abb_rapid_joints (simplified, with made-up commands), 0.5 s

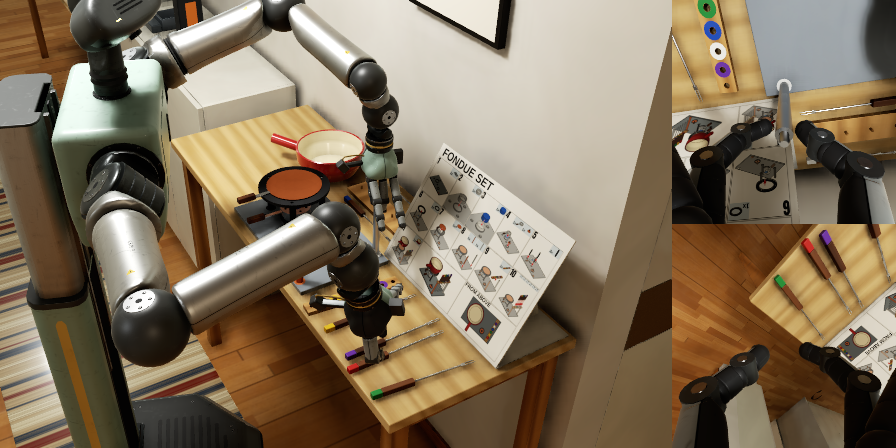R joints 132 83 -120 113 -79 13 52, 482 -425 203, 25 23 -94, 30 90 30, 26, tips 0 -23 145, 23 102 129, 0 21 147, -23 103 129. L joints 112 13 -116 86 -70 23 79, 575 49 158, -1 0 -100, -11 99 0, 20, tips 0 20 145, 23 -102 130, 0 -18 146, -23 -102 130. Torso joints 723. Base. Camera 265 -1345 1135, 12 80 -59, 99 -16 -1
T_ROB_R: MoveAbsJ [132.4,83.0,-120.3,113.5,-79.3,12.7,51.8], v10, fine, tool0;
T_ROB_R: g_MoveTo 26.2;
T_ROB_R: Set_thumb [0.0,-22.6,144.8];
T_ROB_R: Set_index [23.0,102.4,129.3];
T_ROB_R: Set_middle [0.0,21.3,146.6];
T_ROB_R: Set_ring [-23.0,102.7,129.1];
T_ROB_L: MoveAbsJ [112.1,13.3,-115.7,86.1,-70.3,23.0,78.6], v10, fine, tool0;
T_ROB_L: g_MoveTo 20.3;
T_ROB_L: Set_thumb [0.0,19.7,145.1];
T_ROB_L: Set_index [23.0,-102.0,129.7];
T_ROB_L: Set_middle [0.0,-18.3,146.2];
T_ROB_L: Set_ring [-23.0,-101.6,130.1];
Set_torso [722.7];
Set_base [0.0,0.0,0.0];

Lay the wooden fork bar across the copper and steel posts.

T_ROB_R: MoveAbsJ [132.4,83.0,-120.3,113.5,-79.2,12.7,51.8], v10, fine, tool0;
T_ROB_R: g_MoveTo 26.1;
T_ROB_R: Set_thumb [0.0,-22.7,144.8];
T_ROB_R: Set_index [23.0,102.0,130.3];
T_ROB_R: Set_middle [0.0,21.7,146.6];
T_ROB_R: Set_ring [-23.0,102.8,129.3];
T_ROB_L: MoveAbsJ [111.8,13.5,-115.3,85.8,-70.6,22.9,137.0], v10, fine, tool0;
T_ROB_L: Set_thumb [0.0,19.6,145.2];
T_ROB_L: Set_index [23.0,-102.1,129.6];
T_ROB_L: Set_middle [0.0,-18.5,146.2];
T_ROB_L: Set_ring [-23.0,-103.1,128.6];
Set_base [-0.1,-0.1,0.0];
